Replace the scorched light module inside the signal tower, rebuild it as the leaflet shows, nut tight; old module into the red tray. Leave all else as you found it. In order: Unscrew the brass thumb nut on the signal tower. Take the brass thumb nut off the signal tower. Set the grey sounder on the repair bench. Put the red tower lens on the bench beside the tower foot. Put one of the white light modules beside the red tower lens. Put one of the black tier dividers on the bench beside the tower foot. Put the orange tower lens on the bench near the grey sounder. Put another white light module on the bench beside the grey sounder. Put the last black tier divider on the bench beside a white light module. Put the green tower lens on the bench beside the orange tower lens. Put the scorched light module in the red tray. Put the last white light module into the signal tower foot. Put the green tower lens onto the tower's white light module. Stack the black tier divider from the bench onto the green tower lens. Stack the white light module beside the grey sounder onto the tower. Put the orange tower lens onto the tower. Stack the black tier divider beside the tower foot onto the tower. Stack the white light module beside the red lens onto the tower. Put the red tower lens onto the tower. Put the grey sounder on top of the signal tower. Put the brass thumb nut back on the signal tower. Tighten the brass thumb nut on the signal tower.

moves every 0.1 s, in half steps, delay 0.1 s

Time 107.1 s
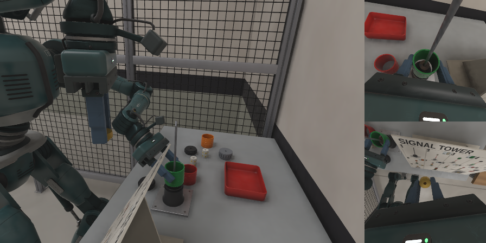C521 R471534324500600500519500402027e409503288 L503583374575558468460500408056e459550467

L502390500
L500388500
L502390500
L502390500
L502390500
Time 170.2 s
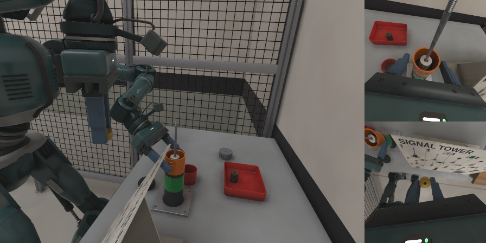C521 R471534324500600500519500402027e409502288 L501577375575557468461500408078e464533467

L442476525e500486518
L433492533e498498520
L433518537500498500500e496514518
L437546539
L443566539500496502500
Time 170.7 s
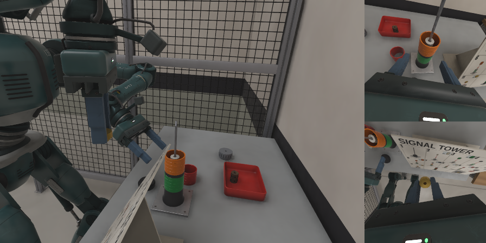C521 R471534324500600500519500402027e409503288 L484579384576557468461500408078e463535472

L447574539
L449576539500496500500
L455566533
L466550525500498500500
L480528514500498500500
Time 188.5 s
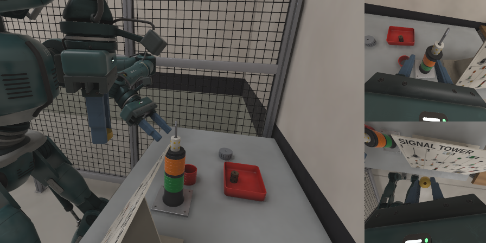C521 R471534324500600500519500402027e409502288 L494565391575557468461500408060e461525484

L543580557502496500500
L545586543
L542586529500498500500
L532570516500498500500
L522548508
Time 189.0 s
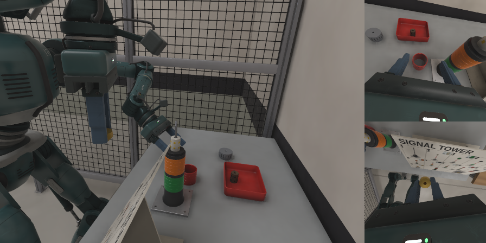C521 R471534324500600500519500402027e409502288 L506587403576558470463500407078e457536491

L510524502500498500500
hold
hold
hold
hold
L512514494
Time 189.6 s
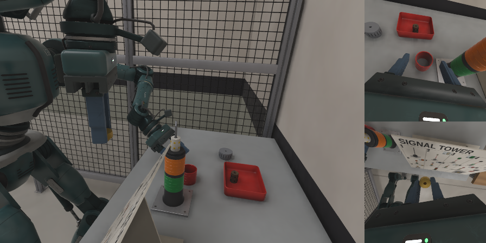C521 R471534324500600500519500402027e409502288 L508591403577558471465500406078e457537490

L524530488
L530548486
L528556488
L522554492
L514542494
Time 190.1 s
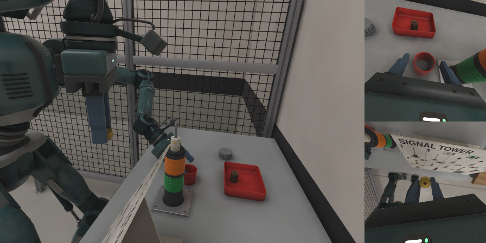C521 R471534324500600500519500402027e409502288 L514602401576558471465500406078e458544484

L508524498
hold
hold
L500500500500500500467
L500500500
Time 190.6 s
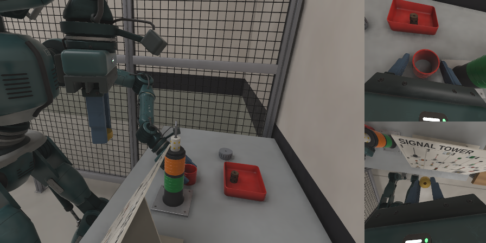C521 R471534324500600500519500402027e409502288 L516606400577558471465500406078e458545483

hold
hold
hold
hold
L500496500
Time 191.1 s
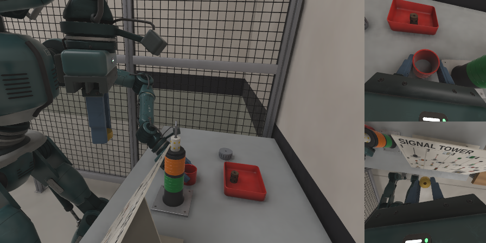C521 R471534324500600500519500402027e409502288 L516606400577558471465500406056e458545483

L500480500
L500456500e506472510
L500428500e510452510
L502406500
L502394498
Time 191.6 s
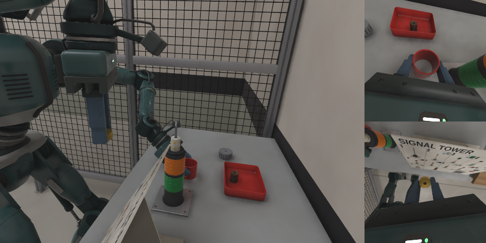C521 R471534324500600500519500402027e409502288 L515595400577557471465500406056e459536486

L498392494500502500500
L496394488
L494394484
L492394482500502500500
L492396482
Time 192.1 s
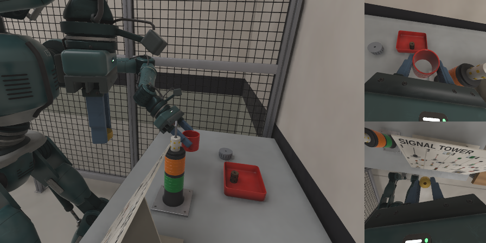C521 R471534324500600500519500402027e409502288 L514566397576557470463500407056e460521487

L492394480500502500500
L490396476500502500500
L485400466500502500500e500444472
L479412452500502500500e501442460
L471438436500502500500e505458442
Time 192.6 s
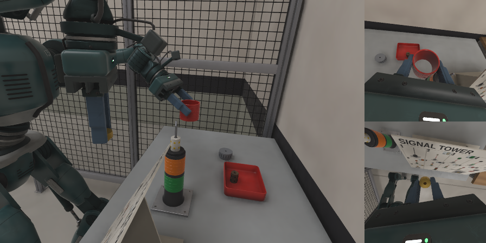C521 R471534324500600500519500402027e409502288 L511539390575558468462500408056e460506481

L465466423
L467488431
L477498452
L488502476
hold
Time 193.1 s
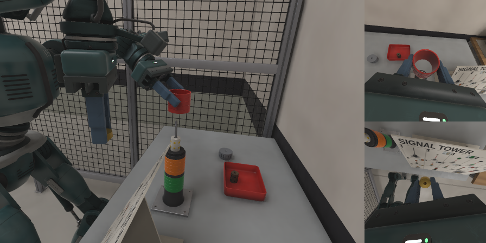C521 R471534324500600500519500402027e409503288 L503532374575558468461500408056e461503467

hold
hold
hold
L500518500
L500538500
L500564500
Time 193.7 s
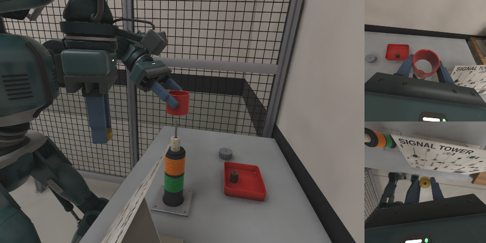C521 R471534324500600500519500402027e409503288 L503535374575558468461500408056e462505467

L498582500
L498590500
L498584500
L498566500
L498544500
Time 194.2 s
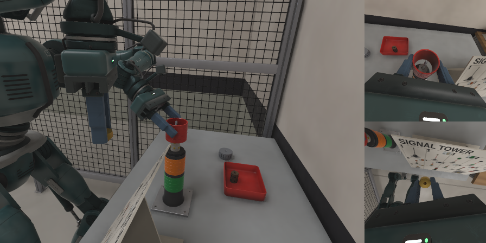C521 R471534324500600500519500402027e409503288 L503556374575558468461500408056e464516466

L500530500
L500526500
L500514500
hold
hold
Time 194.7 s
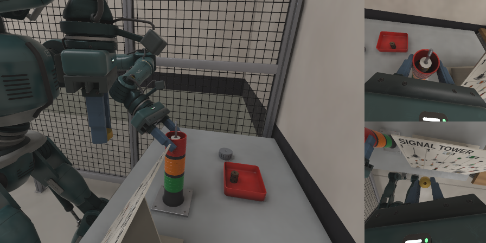C521 R471534324500600500519500402027e409503288 L503562374576557468461500408056e464519465

L500506500500500500522
hold
hold
hold
L496498502
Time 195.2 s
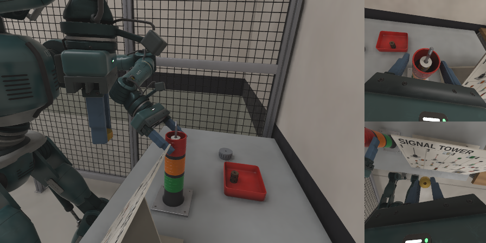C521 R471534324500600500519500402027e409503288 L503563374576557468461500408078e464519465

L482492510
L464482517
L448476525
L445476537e496478530
L471492558500496500500e493488548
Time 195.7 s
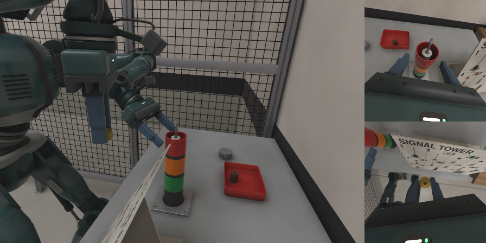C521 R471534324500600500519500402027e409502288 L493558379576557468461500408078e464516470

L501512578500490500500e489500562
L525528592500488502500
L538534599500488502500
L544536601500486500500
L544538601502486500500
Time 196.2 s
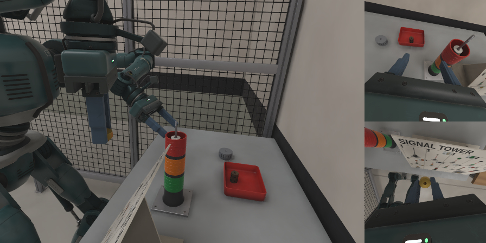C521 R471534324500600500519500402027e409502288 L499565403578557476470499404078e459519490

L544536599502488500500
L546538599500486500500
L553542593500486500500
L563544585500484500500
L575546571500482500500
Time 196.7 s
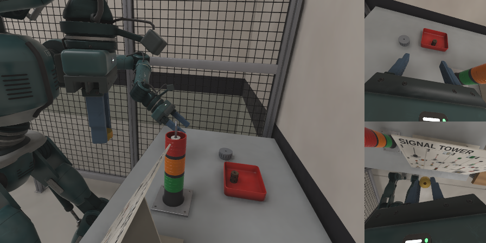C521 R471534324500600500519500402027e409502288 L513576428581557486483500401078e450524506

L583550557500482500500e504514494
L589552543500482500500e516518474
L593550533500482500500e525520460
L594550527500482500500
L590548523500484500500
